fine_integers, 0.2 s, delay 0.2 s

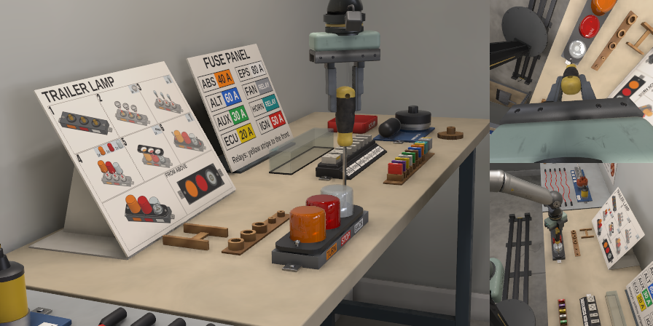R 143 -424 210, 0 0 -100, 56 -83 0, 31. Camera 1404 18 425, -87 -44 -23, -44 90 -4
14326,-42397,21001,29992,9198,-10,3118

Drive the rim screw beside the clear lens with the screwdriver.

14274,-42400,20636,28535,13034,-1,2272
